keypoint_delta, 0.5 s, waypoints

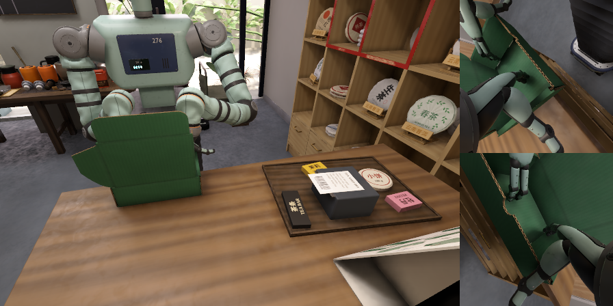R -303 445 579, -17 98 6, 44 13 -89, 81, tips 13 -31 89, 18 110 90, 4 111 91. L -107 443 594, 49 87 -2, 83 -45 34, 81, tips 13 31 89, 18 -112 89, 3 -110 91. Base. Camera 1336, 0 55 83, 100 0 0

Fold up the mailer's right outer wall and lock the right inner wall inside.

R492500478457480498502508536t500500500m498497502 L497509498506493503509499503t500500500i502499499m500499500 B500500500
